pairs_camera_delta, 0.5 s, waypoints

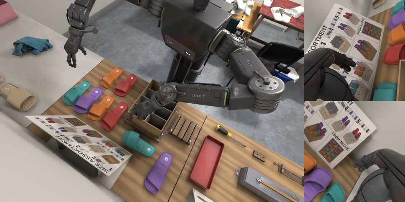R -359 -207 780, -10 51 86, -38 77 -50, 81, tips 13 -8 104, 20 86 105, 5 87 105, -8 33 56, -18 33 50. L -48 63 725, -15 56 82, 96 -13 26, 80, tips 12 7 104, 20 -86 105, 5 -85 105, -8 -34 56, -18 -33 49. Base. Camera 1690, 11 -51 -86

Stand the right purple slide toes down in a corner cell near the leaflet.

R: position x=+0 y=+0 z=+0 thumb thumb_x=+0 thumb_y=+0 thumb_z=+1 index index_x=+0 index_y=+0 index_z=+0 middle middle_x=+0 middle_y=+0 middle_z=+0 ring ring_x=+0 ring_y=+0 ring_z=+0 little little_x=+0 little_y=+0 little_z=+0 | L: position x=+93 y=+162 z=+3 rotation rx=-9.7 ry=+18.9 rz=+28.9 grip=+1 thumb thumb_x=+0 thumb_y=+1 thumb_z=+0 index index_x=+0 index_y=+0 index_z=+0 middle middle_x=+0 middle_y=-1 middle_z=+0 ring ring_x=+0 ring_y=+0 ring_z=+0 little little_x=+0 little_y=+0 little_z=-1 | base forward=+0 left=+0 turn_left=+0.0
